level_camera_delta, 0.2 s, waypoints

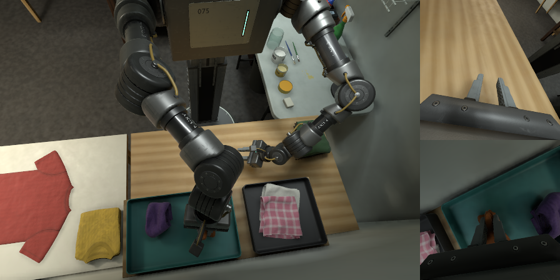R 18 675 3, -3 95 -30, -100 -1 9, 14. L 181 948 327, -66 72 22, 32 0 95, 30. Base. Camera 1831, 4 92 38, 100 -5 0

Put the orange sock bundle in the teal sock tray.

R501507498500500500499 L500500500 B500500500
